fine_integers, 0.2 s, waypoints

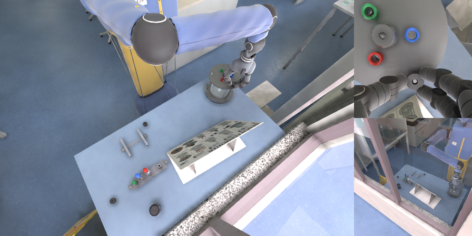R 675 202 193, 0 0 -100, 69 72 0, 15, tips 0 -20 177, 15 19 178, -15 17 177. Base. Camera 962 -373 922, -35 24 -90, 55 83 0
67472,20157,19311,-11683,-29158,-58,1520,0,-1981,17665,1517,1912,17751,-1517,1667,17731,0,0,0

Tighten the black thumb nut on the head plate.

67437,20457,19505,-16564,-26679,-65,34,0,-99,16767,1517,620,17262,-1517,381,17271,2,4,0
